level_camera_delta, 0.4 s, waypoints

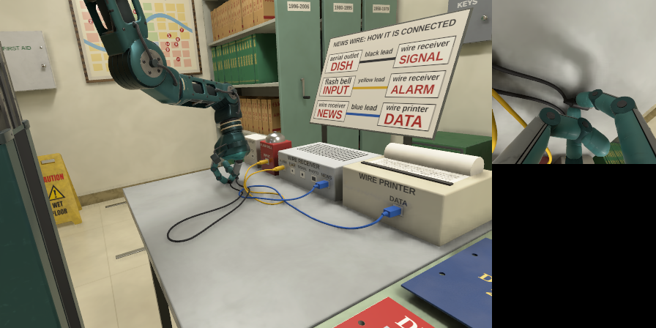R -74 286 856, -19 94 28, -52 -34 78, 19, tips 0 29 104, 11 6 149, -11 6 150. Base. Camera 298, -2 27 96, 100 8 0

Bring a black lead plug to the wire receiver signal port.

R509470484500523500485t500500500i487492491m514492492 B500500500
